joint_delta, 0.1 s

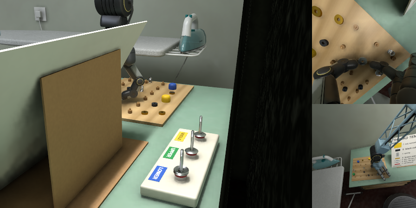R joints 8 50 42 122 -66 35 -126, 534 244 784, 0 -1 -100, -87 -49 0, 29, tips 0 -28 158, 30 125 157, 0 24 160, -30 122 159. Torso joints 496. Camera 843 -566 1077, -21 92 -34, 97 23 2

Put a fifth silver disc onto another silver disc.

R497502496500495497504493t500503500i500500500m500495500r500503497
